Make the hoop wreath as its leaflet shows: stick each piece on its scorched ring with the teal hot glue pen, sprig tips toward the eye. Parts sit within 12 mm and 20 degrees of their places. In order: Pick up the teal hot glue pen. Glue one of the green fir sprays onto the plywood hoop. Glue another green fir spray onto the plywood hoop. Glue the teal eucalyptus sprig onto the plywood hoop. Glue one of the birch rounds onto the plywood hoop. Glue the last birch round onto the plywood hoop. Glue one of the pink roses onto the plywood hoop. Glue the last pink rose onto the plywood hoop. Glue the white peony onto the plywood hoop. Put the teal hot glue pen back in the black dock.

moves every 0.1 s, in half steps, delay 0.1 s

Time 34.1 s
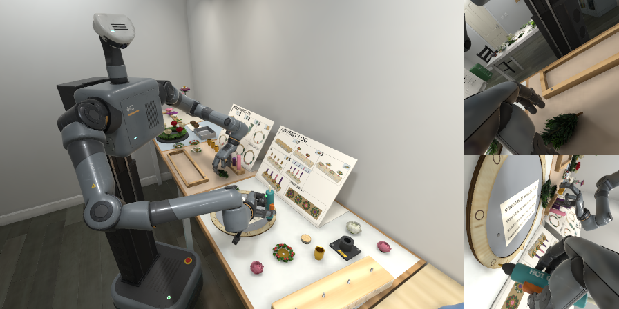C528 R535642417587539530467500594034t516519624i526570625m506569625r487541561e417603368 L488653508500600500574500567074t517499624i528408625m506407625r487460567e443593579

R500500500t501513498i500494498m500494498r500500501 L499504504500490497500t500498500i500501500m500500499
Rt502522496i499489498m500490497r500501500 L497508508499482494500t500490500i500505500m500505499r500500498
Rt503529492i499486496m500487495r500501498 L494522508499482494500t500498500i500501500m500501500r500499500
Ri499486496 L495536506499488494500t500489500i500506500m500507500r500500499
Ri499486496m500487495r500501497 L498536503t500504500i500498500m500499500r500500501
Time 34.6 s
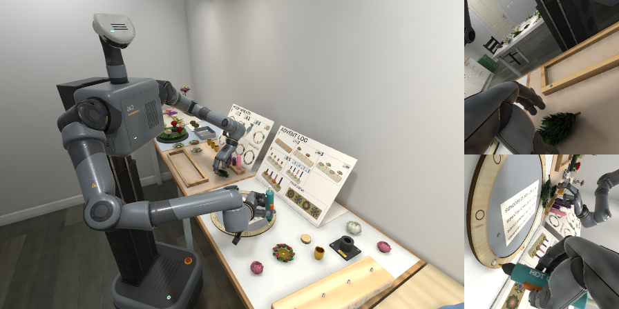C528 R535642418587539530467500594026t517525623i525568624m506567624r487542560e417603368 L487657509503600500566498575066t517493624i527411625m506410625r487459566e439593581

Rm500488496 L500528500i500498500
Ri499486496r500500498 Lm500497500
L500504500
hold
hold
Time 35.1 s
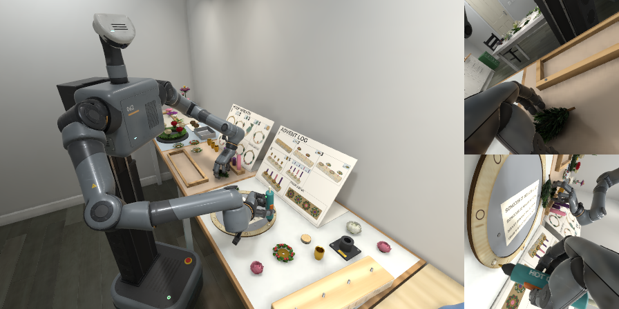C528 R535642417587539530467500594025t517525623i525567624m506566624r486543557e417603368 L487662509504600500566498575070t517496624i527410625m506410624r487460566e438595580

R500498500t501518496i499490498m500492498 Lt500496500i500505500m500506500
R500496500t501513497i500492498m500494498 Lt500490500i499510500m500511500
R500494500t501510498i500494499m500495499 Lt500489500i499511500m500512500
R500492500t501509498i500494499m500496498 Lt500490500i499510500m500505500
R498480499t501509498i500495499m500496499 Lt500502500i500505500m500505500
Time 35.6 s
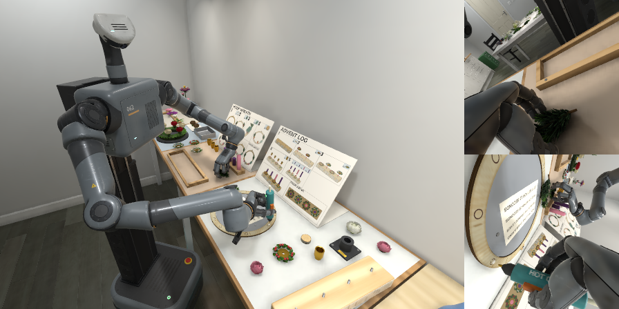C528 R535641417587539530467500594030t517522624i525569625m506567625r486543557e417603368 L487662509504600500566498575051t517488624i527420625m506421625r487460566e438595580

R495468496t501509499i500495499m500496499e496484482 Lt500499500i500501500m500501500
R481466488t500509499i500496499m500497499 Lt501497500r500500498
R465472477t500509499r500500501 Lt501495500i500501500m500501500r500500497
R444482458502502501500t500509499r500499502 Lr500500497
R426490445i500496499 L498496499t500495499i500503499r500500497
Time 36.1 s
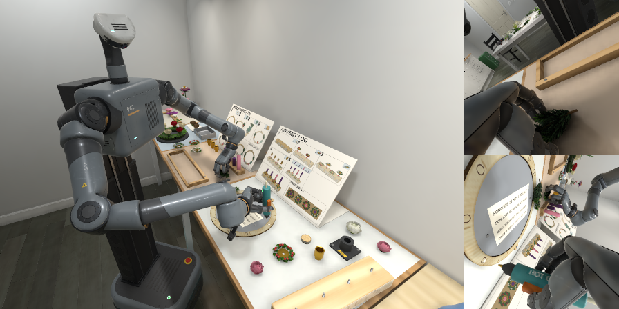C528 R530634414587539530467501594033t516519624i526570625m506569625r486543557e413600363 L487662510504600500566498575050t517488624i526421625m506422625r487460564e438595580

R414492438t501508499r500499502e413484463 L498480499r500499498
R412490437501500498500m500497499e411478466 L500460500
R417488441 L499448502i500503500
R425488447r500500501 L499450502
R441490459500500500500 L499468502
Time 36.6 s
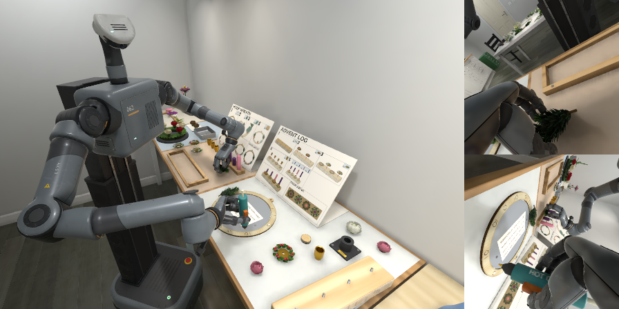C528 R507632398587539529468500595034t517519624i526570625m506569625r487541559e391595354 L487653509504600500566497575049t516487623i526421625m506423625r487459562e438592582

R461492471r500500501 L500490500
R481496486
hold
hold
hold
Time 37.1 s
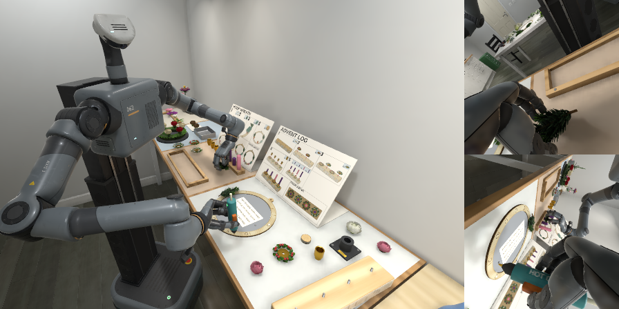C528 R500630393587539529468500595034t517519624i526570625m506569625r487541560e381592352 L487651510504600500566497575049t516487623i526421625m506423625r487459562e438590583

L508488483500492500500
L519480464500480500500
L534480441500468500500
L545486419500458500500
L554490401499448502500
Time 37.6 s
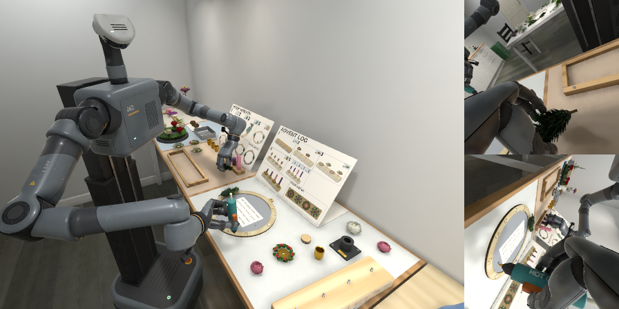C528 R500630393587539529468500595034t517519624i526570625m506569625r487541560e381592352 L493647500503600501551497586049t516487623i526421625m506423625r487459562e441593580

L558494391499442502500
L562498387498440499500
L563498385500438497500e535548423
L563500385500438497500e532548414
L562502384498438499500
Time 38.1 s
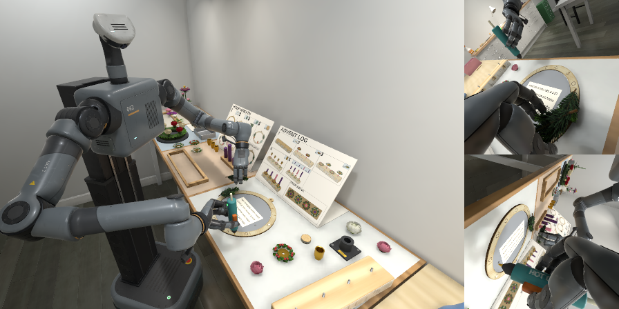C528 R500630393587539529468500595034t517519624i526570625m506569625r487541560e381592352 L509646471501600503500497600049t516487623i526421625m506423625r487459562e453605564

L562504387500440497500
L563504385500440497500
L563508385500438497500
L560510385501438496500
L560514390501442496500t502496500m500502499
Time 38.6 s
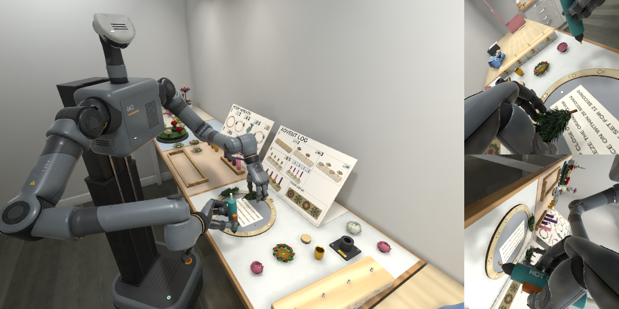C528 R500630393587539529468500595034t517519624i526570625m506569625r487541560e381592352 L526647440498600503446496584049t516487623i526421625m506423625r487459562e462613535

L555520396501446496500e523484382
L542532417501456496500e529470414
L530540443501470496500e528466446
L519542474500484497500e521476476
L506540495t499496500e512486497
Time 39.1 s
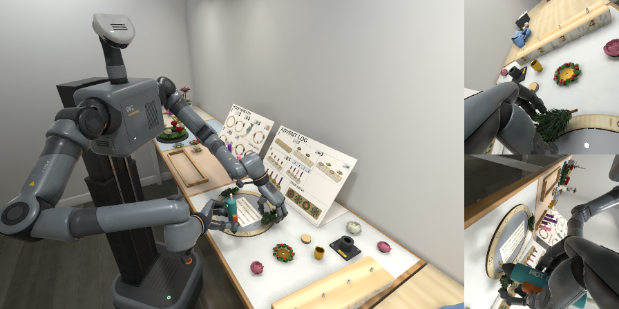C528 R500631392587539529468500595034t517519624i526570625m506569625r487541560e381592352 L537655418499600504418496558049t518488623i526421625m506423624r487459562e470607508

L502526504498498499500e505496506
L500510503e502500504
hold
hold
Lt501497500i500502500
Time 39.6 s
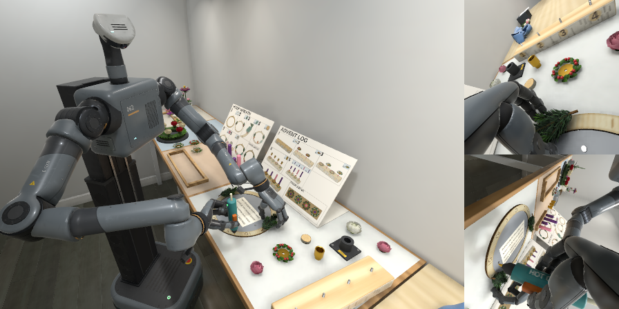C528 R500630393587539529468500595034t517519624i526570625m506569625r487541560e381592352 L537659418499600504418497557049t517488624i526421625m506423624r487459562e471606508

Lt500499500i500501500m500501500
Lt500501500i500499500m500499500
Lt500501500m500498500
Lt500502500i500498500m500497500
Lt500503500i500497500m500497500
Lt500506500i501494500m500493500r500500501
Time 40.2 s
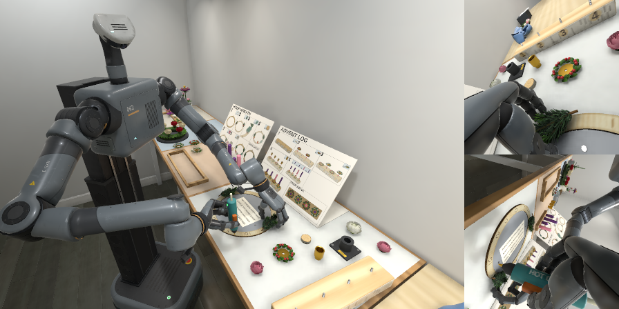C528 R500630393587539529468500595034t517519624i526570625m506569625r487541560e381592352 L538660418499600504418497557052t517489624i527420625m506422624r487459562e471606508

Lt500510500i501489500m500488500r500501503
Lt500507500r500501504
Lt500503500m500494500
L500496500r500500502
L500480500
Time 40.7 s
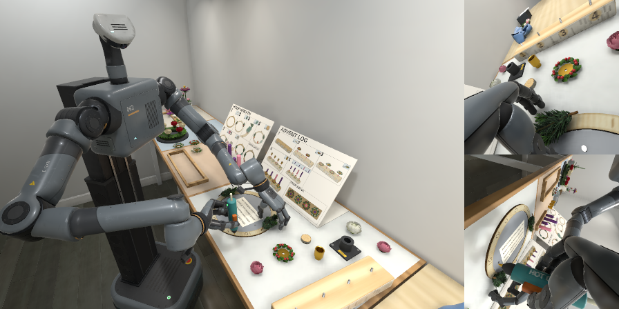C528 R500630393587539529468500595034t517519624i526570625m506569625r487541560e381592352 L538660418499600504418497557073t517499624i528408625m506409624r487460566e471606508

L500464503
L499452514
L498446533
L498446566
L497450595
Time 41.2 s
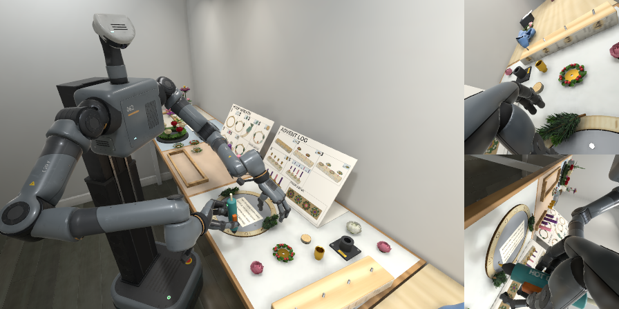C528 R500631392587539529468500595034t517519624i526570625m506569625r487541560e381592352 L538650421499600503418498557074t517498624i528408625m506408624r487460566e473605513

L492456614500498500500
L486460619e481502606
L483464620
L483464620
L479466622
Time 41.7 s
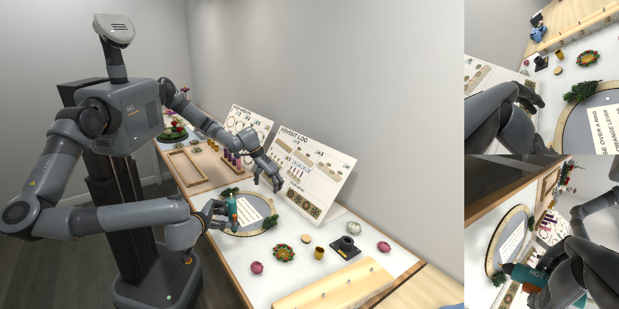C528 R500630393587539529468500595034t517519624i526570625m506569625r487541560e381592352 L535638450500600503417499556074t517498624i528408625m506408624r487460566e468607539

L476468622
L475470621
L475470621500498500500
L472470619
L470470620
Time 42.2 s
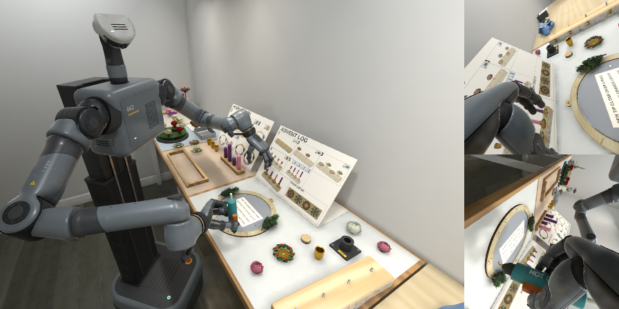C528 R500630393587539529468500595034t517519624i526570625m506569625r487541560e381592352 L529629482500600502417499555074t517498624i528408625m506408624r487460566e455602565

L469470619500500503500
L466472619
L464472618
L464472618
L462472619500498500500
